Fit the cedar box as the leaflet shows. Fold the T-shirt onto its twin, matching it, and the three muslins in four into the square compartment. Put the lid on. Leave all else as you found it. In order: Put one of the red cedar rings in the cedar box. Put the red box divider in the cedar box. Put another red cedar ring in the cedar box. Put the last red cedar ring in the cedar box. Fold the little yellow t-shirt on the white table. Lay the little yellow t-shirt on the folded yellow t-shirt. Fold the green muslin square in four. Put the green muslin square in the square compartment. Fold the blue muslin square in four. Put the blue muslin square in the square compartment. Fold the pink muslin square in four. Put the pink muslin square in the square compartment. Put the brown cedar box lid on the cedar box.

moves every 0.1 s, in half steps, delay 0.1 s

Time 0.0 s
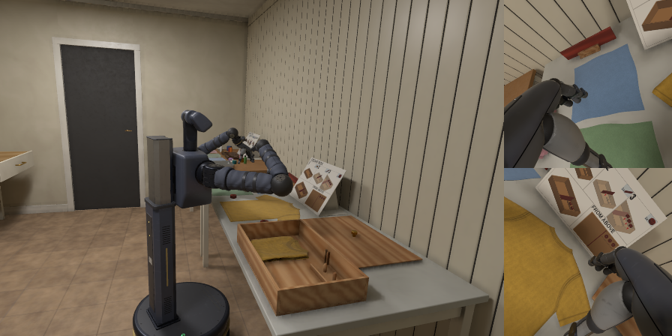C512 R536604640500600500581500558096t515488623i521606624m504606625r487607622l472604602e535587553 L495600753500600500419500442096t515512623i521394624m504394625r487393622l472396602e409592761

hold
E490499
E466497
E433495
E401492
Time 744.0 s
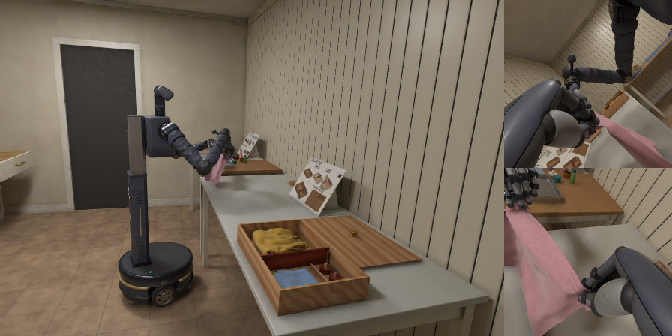C512 R458599777477596517549497587000t515542624i522551626m502548626r488547622l472549609e433601688 L428599827528562427503576565000t513456623i522450626m502450627r487453622l472451609e345612875

R530532519496506493500 L529532521505486504500
R532532519498506493500 L529532521507486504500
R532532517497504495500 L530530519507486504500
R531532517495504495500 L530530519505486504500
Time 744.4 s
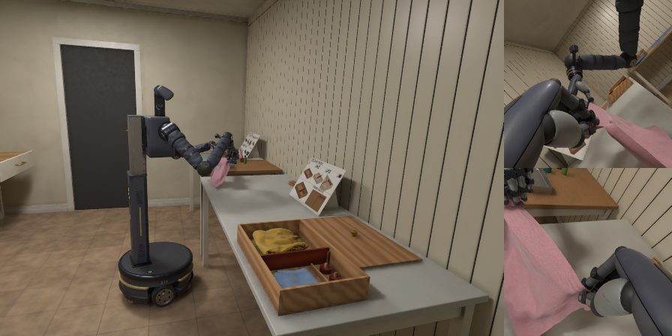C512 R466607781482597515553497585000t515542624i522551626m502548626r488547622l472549609e434603692 L436607831535566433494573568000t513455623i522450626m502450627r487453622l472451609e346612874

R531532517497506495500 L530530519505486504500e501496502
R531532517497506495500 L529530521505484504500
R529530516495504495500 L528530520505486504500
R528530518497504495500 L528530518505486504500
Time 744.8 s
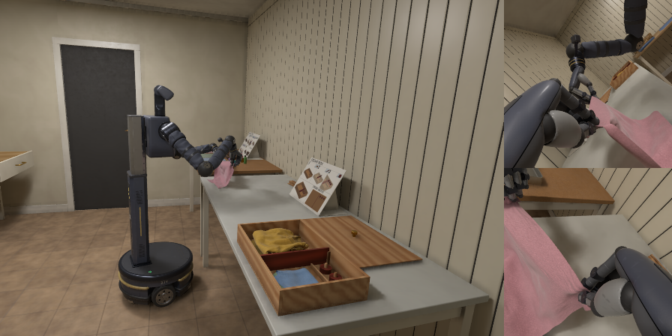C512 R472614785486598513556497583000t515542624i522551626m502548626r488547622l472549609e434604696 L442614835539569439485570569000t513455623i522450626m502450627r487453622l472451609e347612873

R531532517497504495500 L528528518507486504500
R529532516497504495500 L528528518507486504500
R529530516497504497500t505536480 L528528518505486504500
R529530516497504497500 L526530518505486504500
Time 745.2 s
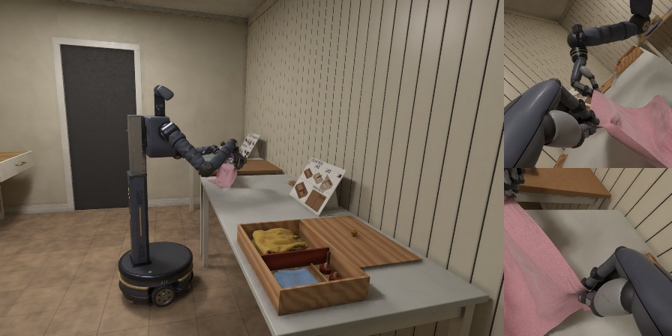C512 R478620789489599511558497582000t515543624i522551626m502548626r488547622l472549609e435606701 L449620839543572445477567570000t513455623i522450626m502450627r487453622l472451609e350612872

R529530516497504497500 L526530518506486502500
R529530516497504497500 L528530518506484502500
R529530516497504497500 L528528518505486504500
R527530514497502497500 L526528518505486504500
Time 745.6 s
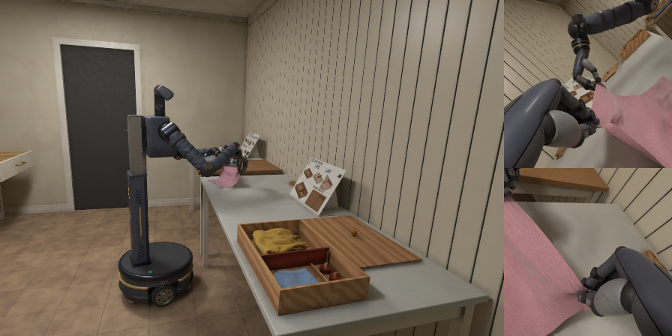C512 R484626792491599509560498580000t515543624i522551626m502548626r488547622l472549609e436606705 L454626842546574451470565570000t513455623i522450626m502450627r487453622l472451609e351613871

R527530514497502497500 L528528518505486504500
R529528516497504497500 L526528518507486504500
R529528516497504497500 L526526518505486504500
R527528516497504497500 L526526520505486504500
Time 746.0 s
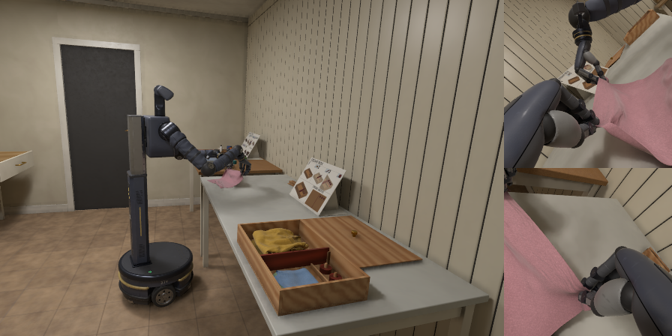C512 R491633796493600506562499579000t515543624i522551626m502548626r488547622l472549609e437607711 L461633846548577459461561569000t513455623i522450626m502450627r487453622l472451609e355612869

R525526513497502497500 L526524520505486504500
R525524513497502497500 L524522517505488505500
R526524511496504499500 L523520515505488505500
R524522511 L522520517505488504500
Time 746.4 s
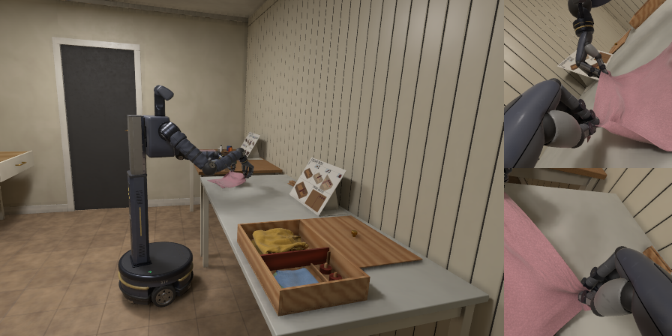C512 R496639800494600504563501577000t515543624i522551626m502548626r488547622l472549609e438606717 L466638849549580464453558567000t513455623i522449626m502450627r487453622l472451609e358612867

R523518513498502499500 L522520517505488504500
R521518512496502499500 L522518517505488505500
R522520510 L522518517505488505500
R522520510496502499500 L520518516505488504500
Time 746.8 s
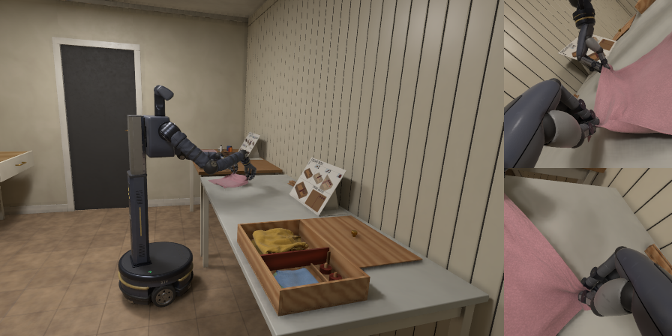C512 R500642802494600502565502576000t515543624i522551626m502548626r488547622l472549609e439606721 L471642852548582470447555565000t513455623i522449626m502450627r487453622l472451609e361611866

R522520510 L520518516505488504500
R522518510498502499500 L520516516505488505500
R516514509 L517512515503490505500
R513510504 L511508512503494503500
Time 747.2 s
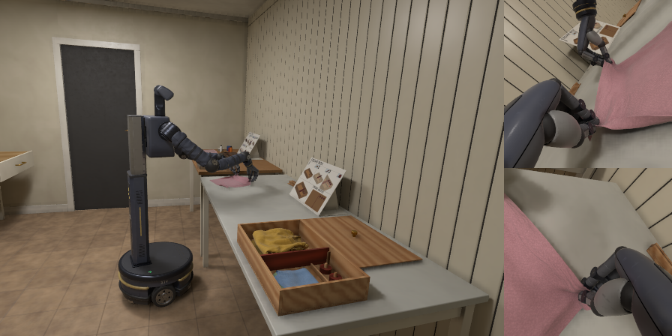C512 R505647805494600501566503575000t515543624i522551626m502548626r488547622l472549609e440604728 L476647854547585476440551561000t513455623i522449626m502449627r487453622l472451609e365609864

R508506500499500498500 L506504508
hold
hold
hold
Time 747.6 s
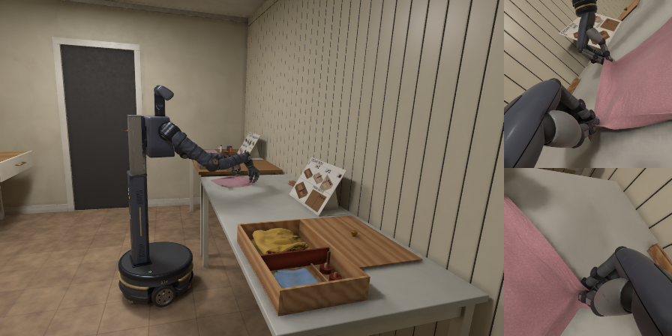C512 R507647806495600500566503575000t515543624i522551626m502548626r488547622l472549609e440603729 L477648855547585477439550561000t513455623i522449626m502449628r487453622l472451609e366609864

Lt507467481i496523489m504514492
Lt505478488i498514493m503507494r500494501l499495501
Lt503501498i499494500m503493497r499487501l498488501
Lt501518501i499482501m502482500r500480500l499481501
Lt500522502i496482500m501487499r500486500l501483499
L499498502500498500500t500521502i497485499m501488499r501492499l502490499
